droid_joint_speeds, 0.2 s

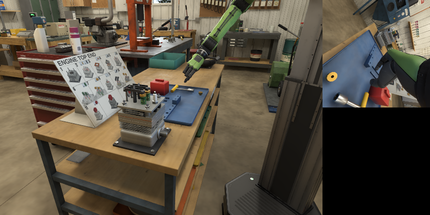R joints -44 53 92 2 10, 289 -459 923, 33 -37 -87, 81 58 6, 20, tips 15 23 125, 16 71 126, 6 44 74, -10 40 66. Torso joints 923. Base. Camera 969 365 1240, -48 -77 -42, -85 53 -1

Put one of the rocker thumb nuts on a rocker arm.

[-0.64, 0.37, 0.12, 0.47, 0.53, 0.80, 0.000, 0.000, 0.000, 0.000, 0.000, 0.000, 0.000, 0.000, 0.000, 0.000, 0.000, 0.000, 0.000, 0.000, 0.000, 0.00]
